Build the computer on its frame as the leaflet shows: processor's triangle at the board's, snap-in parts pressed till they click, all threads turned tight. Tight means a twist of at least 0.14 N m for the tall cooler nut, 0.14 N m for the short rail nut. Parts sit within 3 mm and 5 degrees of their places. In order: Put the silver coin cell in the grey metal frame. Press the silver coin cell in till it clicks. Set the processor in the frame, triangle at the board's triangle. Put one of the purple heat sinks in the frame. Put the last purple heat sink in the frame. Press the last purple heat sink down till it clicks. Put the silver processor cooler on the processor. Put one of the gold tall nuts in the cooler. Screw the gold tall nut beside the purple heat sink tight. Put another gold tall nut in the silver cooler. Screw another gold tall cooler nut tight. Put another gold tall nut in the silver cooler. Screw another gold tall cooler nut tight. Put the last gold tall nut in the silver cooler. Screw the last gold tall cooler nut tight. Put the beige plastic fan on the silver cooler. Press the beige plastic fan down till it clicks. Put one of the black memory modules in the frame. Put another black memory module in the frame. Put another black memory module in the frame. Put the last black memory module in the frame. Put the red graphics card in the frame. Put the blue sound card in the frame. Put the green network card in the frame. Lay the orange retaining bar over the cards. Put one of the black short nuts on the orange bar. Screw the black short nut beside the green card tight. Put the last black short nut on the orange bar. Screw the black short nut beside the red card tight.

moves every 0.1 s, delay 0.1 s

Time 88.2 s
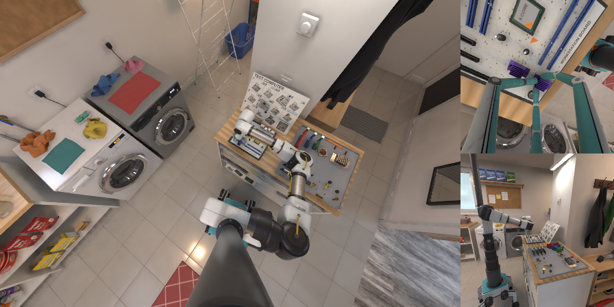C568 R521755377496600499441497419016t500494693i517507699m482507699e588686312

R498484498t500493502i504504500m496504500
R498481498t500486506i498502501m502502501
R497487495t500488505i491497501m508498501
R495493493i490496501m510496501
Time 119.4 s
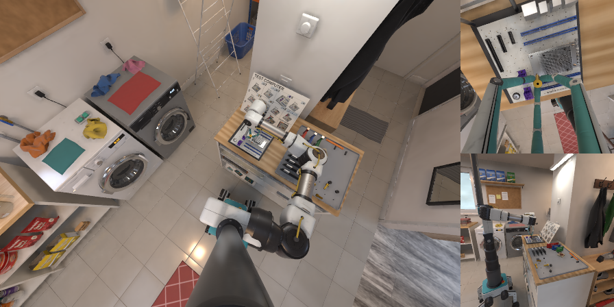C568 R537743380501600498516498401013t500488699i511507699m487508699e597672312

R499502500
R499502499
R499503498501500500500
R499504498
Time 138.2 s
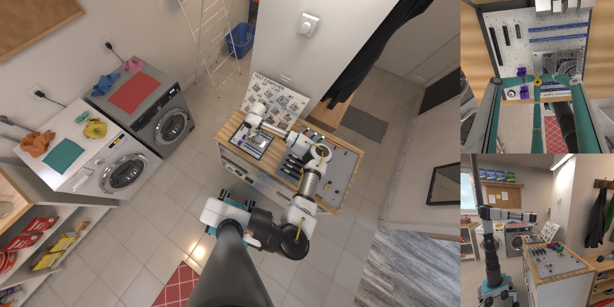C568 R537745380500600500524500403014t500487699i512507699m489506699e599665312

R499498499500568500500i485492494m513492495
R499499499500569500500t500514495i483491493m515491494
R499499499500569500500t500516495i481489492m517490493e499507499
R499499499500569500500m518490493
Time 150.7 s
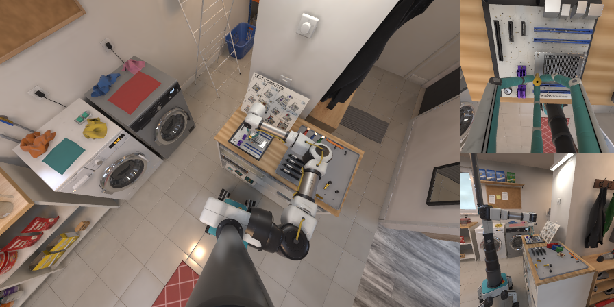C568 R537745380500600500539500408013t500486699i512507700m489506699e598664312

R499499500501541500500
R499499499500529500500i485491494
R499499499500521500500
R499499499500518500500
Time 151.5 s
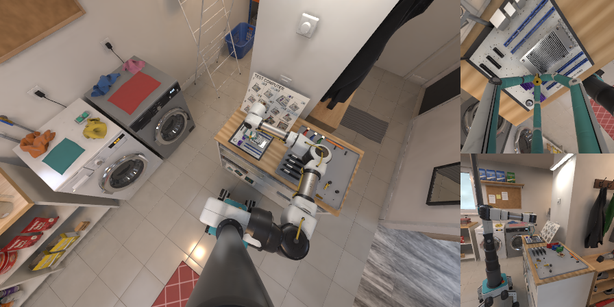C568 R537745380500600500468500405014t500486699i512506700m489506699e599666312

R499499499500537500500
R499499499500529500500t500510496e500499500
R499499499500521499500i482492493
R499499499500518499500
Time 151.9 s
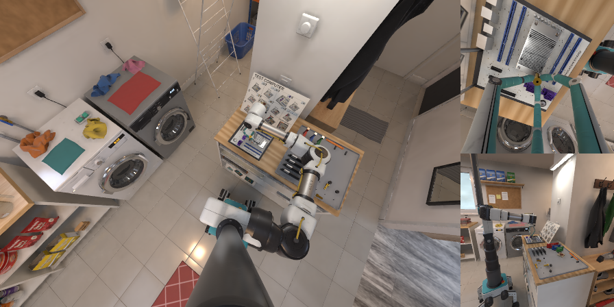C568 R537745380500600500432500427014t500486699i512506700m490507699e599668311

R499499499500517500500t500511497i481493493m515489494
R499499499500519500500i481494493m515488493
R499499499500529500500i480495493m514487493
R498499500500539500500i480496493m514486493
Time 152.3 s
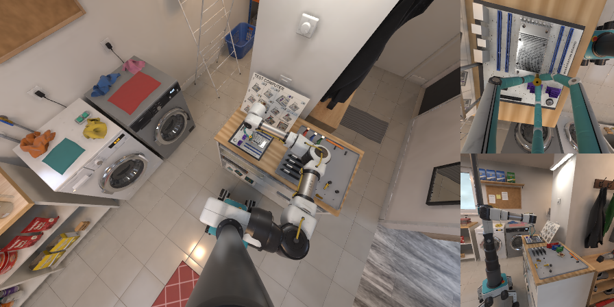C568 R537745380500600500418500443013t500487698i512504699m490509699e598668311

R498499500500537500500
R498499500501529500500i480498493m514485493
R499499499500495500500
Ri479500493m513483493
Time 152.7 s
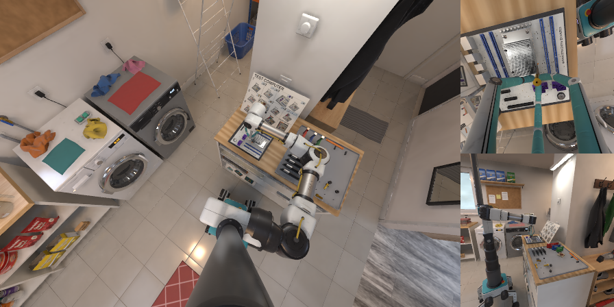C568 R537745380500600500402500481013t500487698i512504699m490509699e598670311

hold
hold
hold
R498499500500499500500t500508498i486498496m511488495
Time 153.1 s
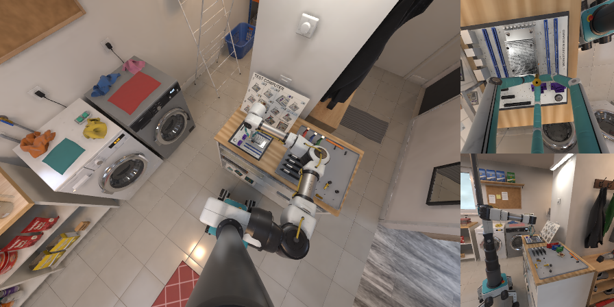C568 R537745380500600500405500469013t500487698i511505699m488507700e598669311

R498499500500497500500t500503499i495500498m504496498
R499499500500493500500t500499500i501500500m499500500
R499499500500491499500t500499500i501501500m499500500
Rt500498500i501501500m499501500
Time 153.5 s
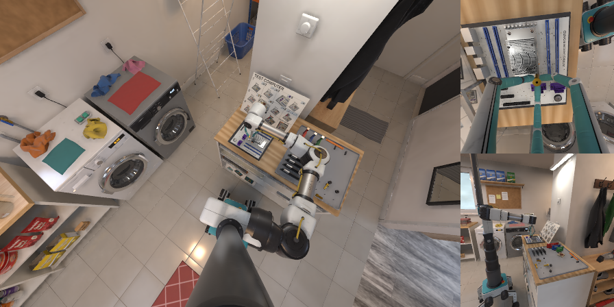C568 R537745380500600500406500466016t500485699i512505699m487508700e598669311

Rt500498500i501501500m498501500
R498499499500499500500t500497500i502502500m497502500
Rt500499500
Rt500499500i503502500m498501500
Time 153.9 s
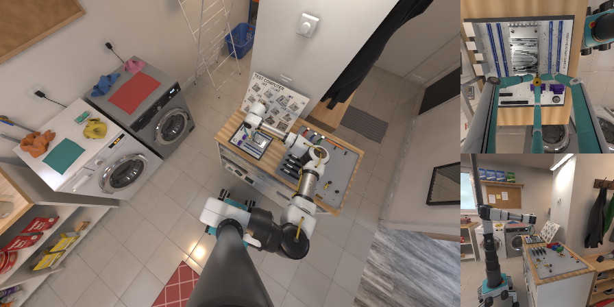C568 R537745380501600500408500461021t500483699i514507700m485510700e598669312

R499499500i502502500
R500499499t500499501
R500499499501500500500t500501501i497499500m503497500
Rt500504501i495498500m505496500
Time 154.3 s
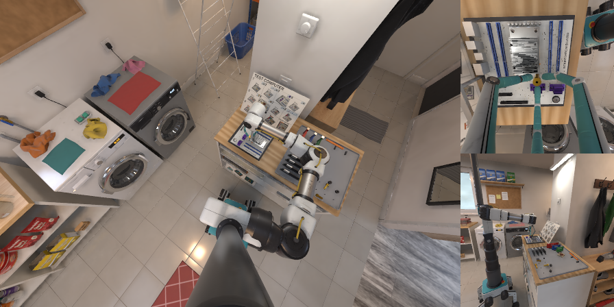C568 R537745380500600499408500460026t500481699i517509700m483511700e598669311

Rt500506500i495498500m505497500
Rt500506500i495497500m506497500
Rt500502499i495497500m501499499
Rt500507497i492495497m510494496
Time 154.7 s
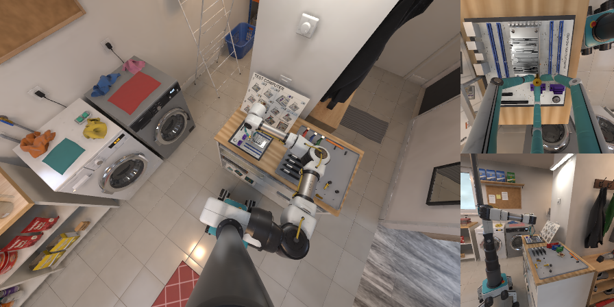C568 R537745380500600500408500460016t500486700i512507700m487508701e599669311

Rt500513495i485491493m518490492
Rt500514495i484491492m519490492
Ri485492493
Rm518490493
Rt500512496
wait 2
R499498500500508500500
R499498500500516500500
R499498500500521500500
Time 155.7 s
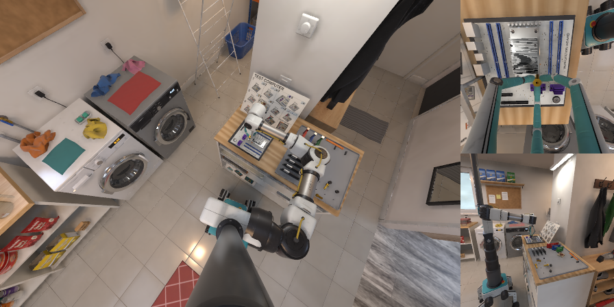C568 R537745380500600500407500462013t500488699i511506699m488507700e599669311

R498498499500522500500i483494493m516488493
R498498499500521500500e500500500
R498498499500520500500i481496493m515486493
R499498500500518500500t500514495i479496492m516484491
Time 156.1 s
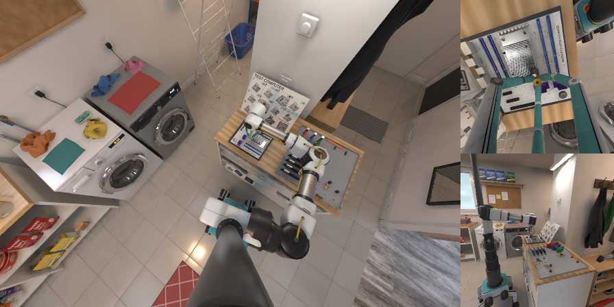C568 R537745380500600500401500487013t500488699i512504699m489509700e598670311

R499498500500516500500t500515495i476496491m518482491
R498498500500515500500t500517494i473495490m520480490
R498498500500515500500m519479489
R498498500500512500500i472496489
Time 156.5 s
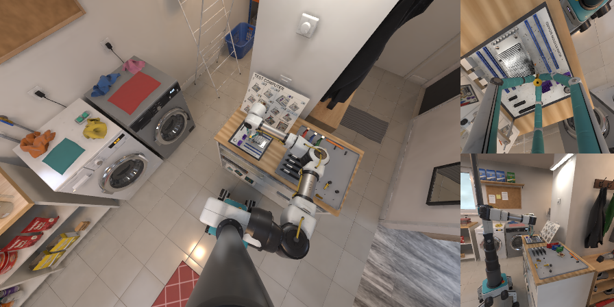C568 R537745380500600500400500507013t500488699i512504699m490510700e598671311

R498498500500509500500i472497489m518478489
R499498500500506500500
R499498500500506500500
R499498500500505500500i472498489m518477489
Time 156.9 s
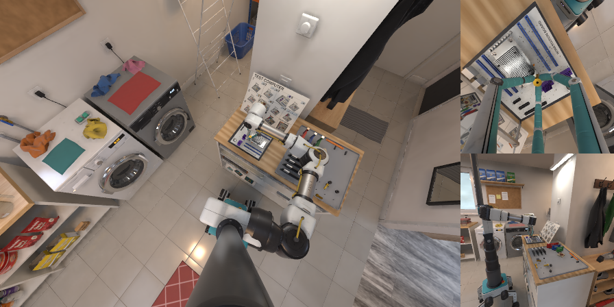C568 R537745380500600500402500519013t500488699i512504699m490509699e598671311

R498498501500505500500
R498498501500505499500i471499489m517476489
R499498501501506499500
R499498501501506500500i470500489
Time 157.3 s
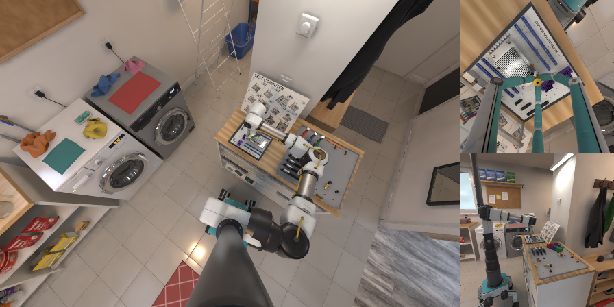C568 R537745380500600500403500525013t500488699i512504699m489509699e598672311

R499498501501506500500
R499498501500505500500
R499498501500505500500i470500489m517475489
R499499499500505500500i492486496
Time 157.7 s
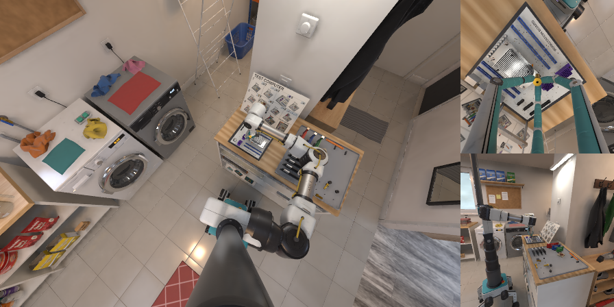C568 R537745380500600501405500531013t500487699i498514696m490507699e598672311

R495498498500505500500t500517494i503486500m518502495
R495499499500505500500i503487500
R495499499499505500500t500518494i502488499
R496500498500505500500m519502494
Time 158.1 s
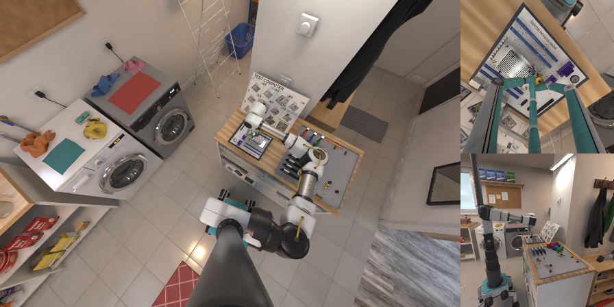C568 R537745381500600500407500537010t500491698i487505691m494491695e597672311

R495500498500505500500t500497501i515496508m503511504
R495500498500508500500
R495501498499511500500m504510504
R496503498499514500500t500508498i508493502m507508500
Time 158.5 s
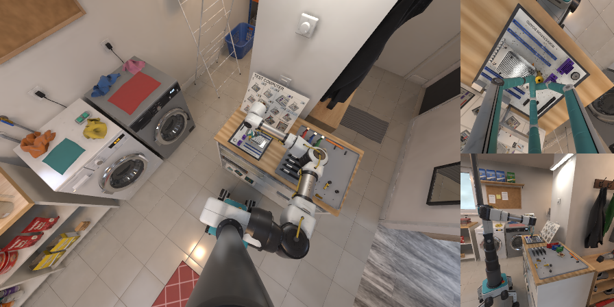C568 R537744381500600501410500544010t500488700i489505695m494491697e597672311

R496503497499515501500t500515495i499489498m515503495e500501500
R496503497499515501500t500520492i492485493m522499490
R496503497499515501500m521499491
R495502497500515500500t500519493i492485494m522499492
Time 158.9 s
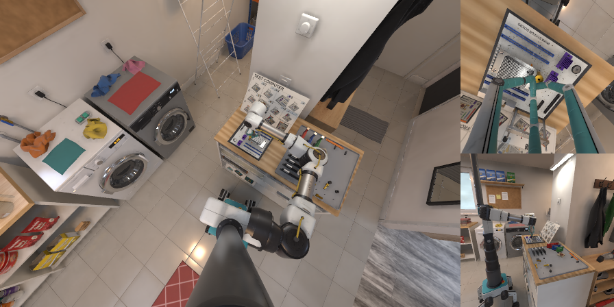C568 R537744381500600500419500559009t500490699i489504695m495491697e597672311

R495502498500515500500i493485494
R495501498500514500500
R495501498500514501500
R494501499500515501500t500518493
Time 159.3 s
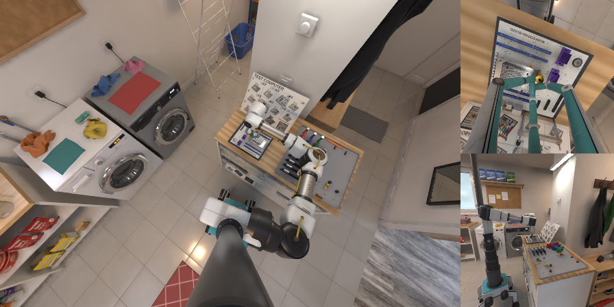C568 R538745381501600500432500573010t500491699i487503695m493490697e597673311

R494501499500515501500
R494501499499515500500
R494501498499510500500
hold
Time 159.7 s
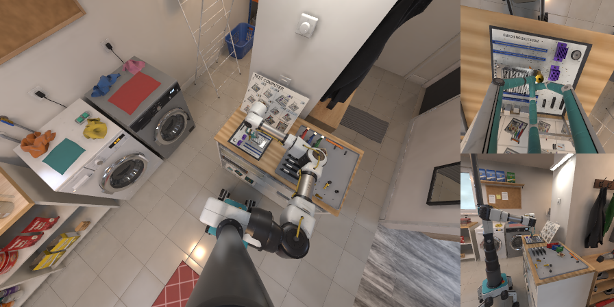C568 R538745381500600500446500584010t500491699i487503695m493490697e596674311

R493500499
Rt500517494i495486494m523500492
Rt500507498i505492500m512507498
R498499499500500500500t500502500i510495503m506510501
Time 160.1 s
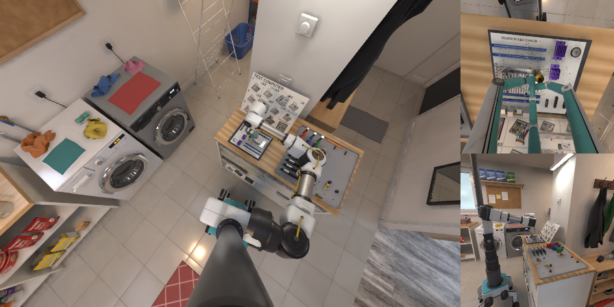C568 R538745381501600500450501587010t500491699i487504695m493491697e596674311

Rt500503499m506510500
Ri506494501
Rt500503498m506508499
hold
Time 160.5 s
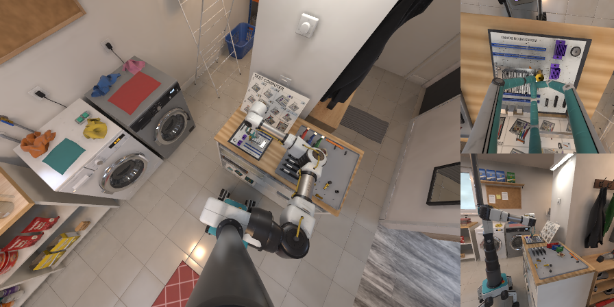C568 R539745381501600500450501587006t500490699i493505697m492495698e597674311

Rt500507497i500490498m511504498
Rt500496501i510496503m499510503
Ri517504502m494510502
R497497498t500491501i521507503m490512502
R497495498t500489500i523507502m489512501
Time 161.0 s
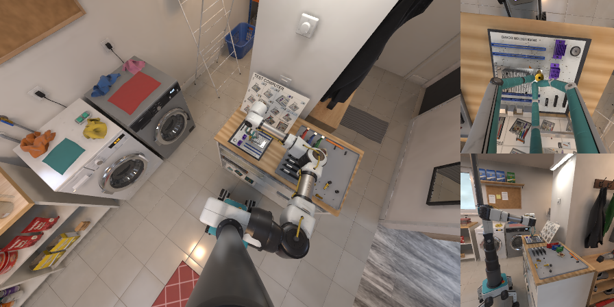C568 R539744381501600500450500587010t500487699i499509697m489502699e597674311

R497492497t500492500i524506503
R497492497t500497500i522504502m498504500
R499491499i508498500
R499493499i498496500
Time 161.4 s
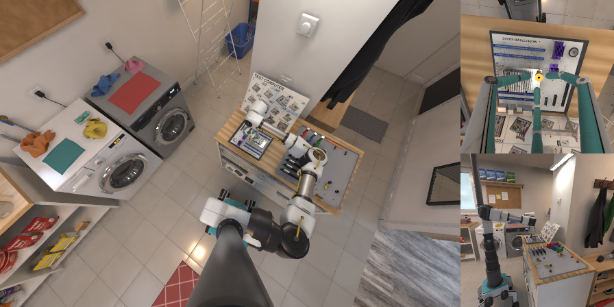C568 R539742381501600500450500587037t500477699i525516700m480511700e598673311

R499496499i495496500
Ri495498500
hold
Ri499500500
hold
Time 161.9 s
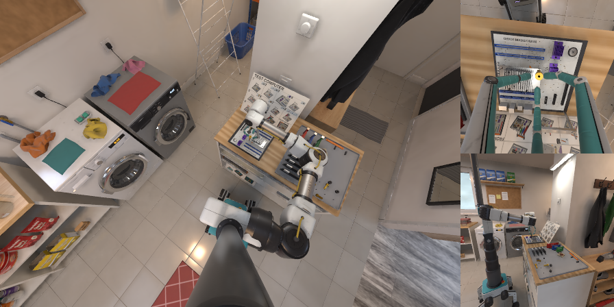C568 R539741381501600500450501587032t500477699i520511699m481511700e598673311

R498500499t500501500i499500500
R497502498m501499500
R496505498
R496507497
R495508497
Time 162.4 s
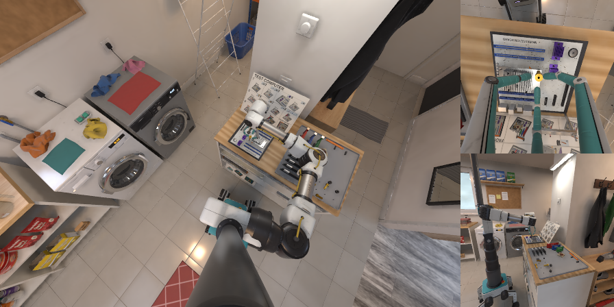C568 R538742380501600500450501587030t500478699i519511699m481511700e597673311

R495508497
R495506498
R497504499
R498501499
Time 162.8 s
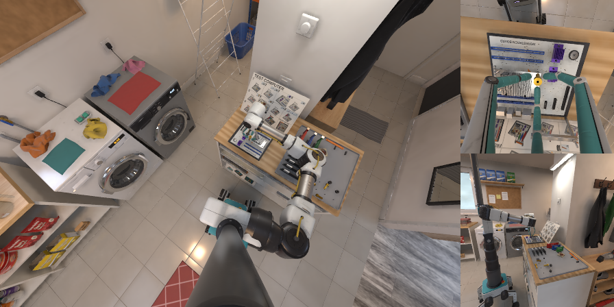C568 R537745380501600500450501587030t500478699i519511699m482511700e597675311

hold
Rt500504500i497498500m504498500
Rt500505500i496498500m505497500
Rt500505500i496498500m505497500
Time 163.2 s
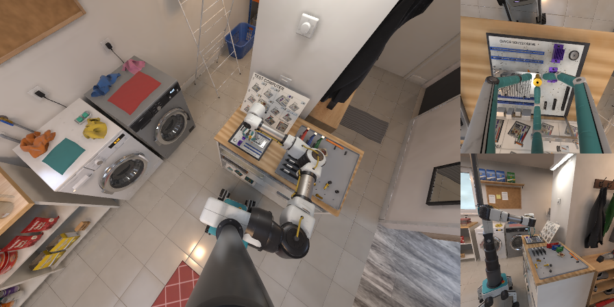C568 R537745380501600500450501587025t500481699i517510699m484509700e597675311

Rt500505500i496498500m505497500
Rt500505500i496498500m501499499
Rt500505500i496498500
Rt500502499i497498499m505497498
Rt500508496i489493495m515492495
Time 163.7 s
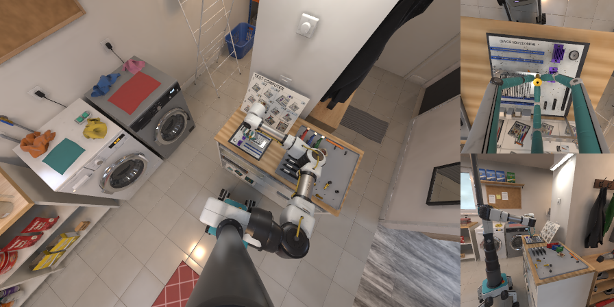C568 R537745380501600500450501587017t500487700i513508700m486508700e597675311

Rt500512495i484490493m519489493
hold
Ri485491494
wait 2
R498499499500508501500
R498499499500516501500
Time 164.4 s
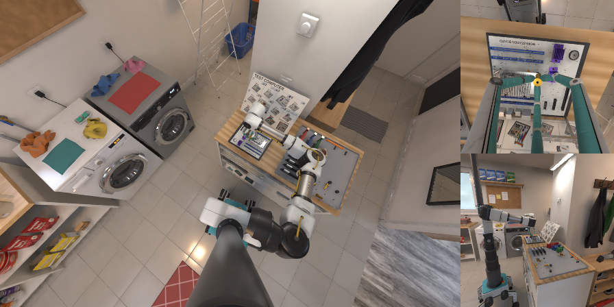C568 R537745380501600500450501587014t500488699i512507699m488507699e597675310

R498499499500521500500
R498499499500522500500t500513496i482491493m519489493
R498499499500521500500t500515495i479490491m520488492
R498498499500520500500t500517494i476490490m521486491
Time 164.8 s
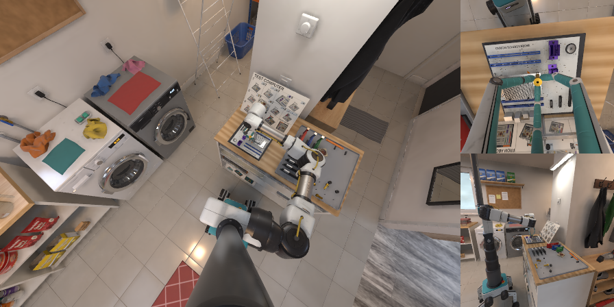C568 R537746380500600500469500595014t500488699i513506699m489507699e597677310

R498498499500518500500m520485491
R497498499501516500500t500516494i475492490m519484491
R497499500501516500500
R497499500500515500500e500500500
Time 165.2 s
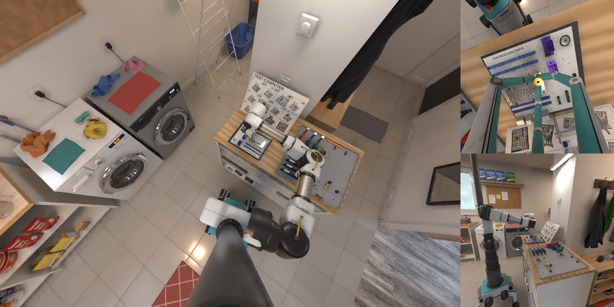C568 R537745379500600500491500600013t500488699i514504699m491508699e596678310

R498499500500512500500i474494490m519482491
R499499500500509500500t500510497i482500494m513485494
R500499500500506500500i482501494
R500499500500505500500t500512496i479500493m515482492
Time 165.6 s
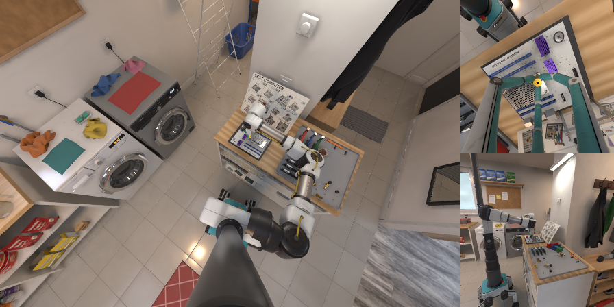C568 R537745380500600500506500600013t500488699i512503699m489509700e597678310

R499499500500505500500t500515495i477499492m517481491
R499499500500506499500t500516494i474498491m519479489
R500499499500509500500i474499491
R500499499500512500500i474500490m518478489
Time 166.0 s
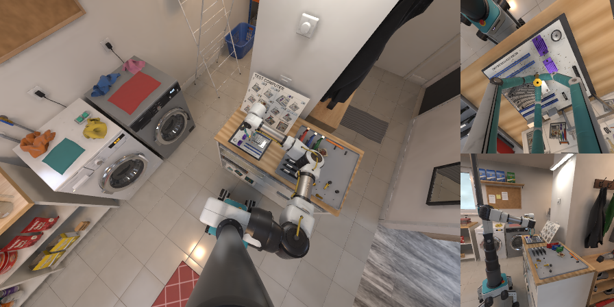C568 R537745380500600500513500599013t500488699i512503699m489509700e597678310

R500499499500511500500
R500499500500509500500i473501490m517477489
R500498500500506500500
R500498500500506500500i473503491m517476489
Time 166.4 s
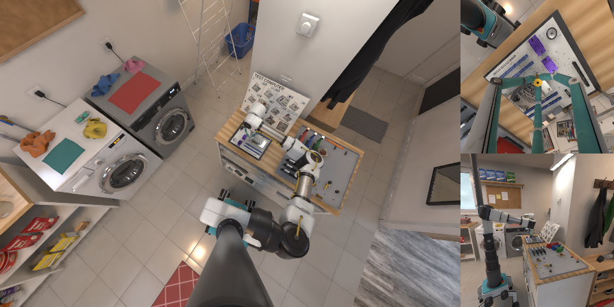C568 R537745379500600500524500597012t500489698i512503698m489509700e597679310

R501498500500506499500
R501499500500506499500
R501499499500505500500m517475489
R501498499500505500500
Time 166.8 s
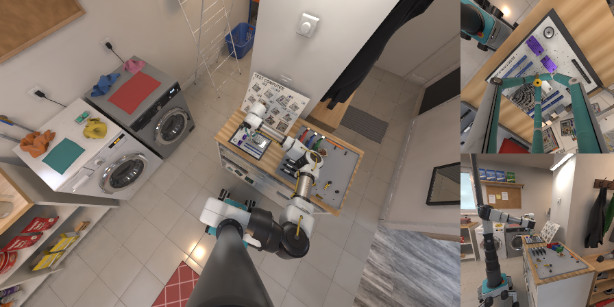C568 R537745379500600500530500595012t500489698i512503698m489509700e597680310

R499499499500499500500i473503491m516474489
hold
hold
hold
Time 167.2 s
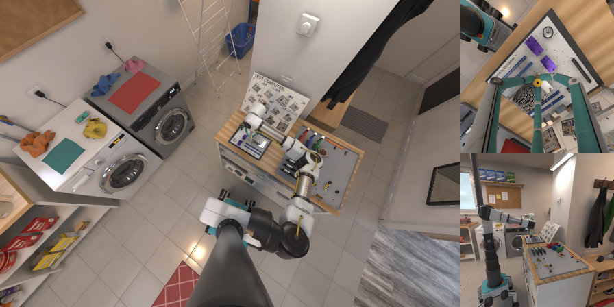C568 R537745379500600500531500595013t500489698i512503698m488508700e597680309

hold
Rt500510496i482500494m515484492
Rt500503499i494501499m504494498
Rt500499500i500501500m499500500
Rt500499500i501501500m498500500
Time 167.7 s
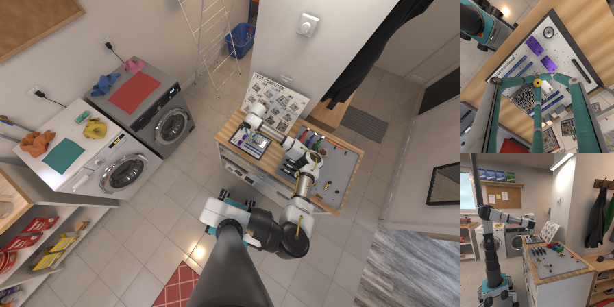C568 R537745379500600500530500595014t500488698i513503699m488509700e596680310

R499499500t500498500i501502500m498500500
Rt500498500i501502500m498500500
Rt500494500i504505500m495503500
Rt500493501i505506500m495502500
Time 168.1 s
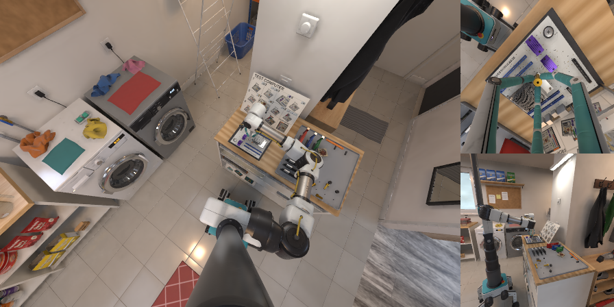C568 R537745379500600500531500595020t500485698i516505699m485510700e596680310

Rt500494501i503505500
Rm499500499
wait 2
R499497499
R499486499
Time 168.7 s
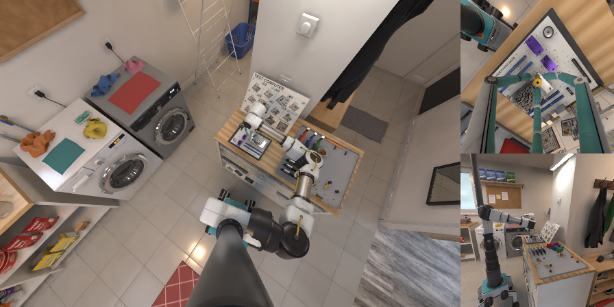C568 R537745380500600500531500595031t500478699i519511699m481512699e596680310

R502475497t500502500i498499500m502499500
R514471487499495502500t500504500i496498500m504497500
R530476475497490505500t500505500
R547486464496484509500i497498500m504498500
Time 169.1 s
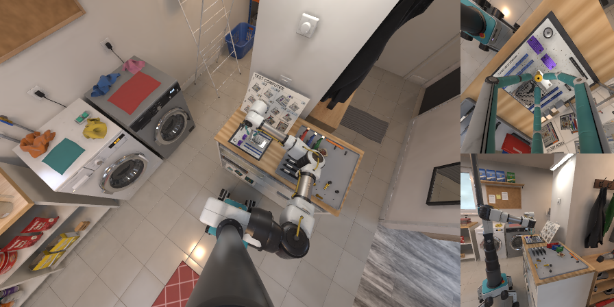C568 R538739378499600500529501596027t500480699i517510699m483510699e598677309

R555496458496481511500t500504499i495497499m505497499
R558503455496479513500t500501500i499499500m501499500e555503448
R559505455496479513500t500504499i495497499m505497499
R559505454497479513500t500499501i501501501m499501501
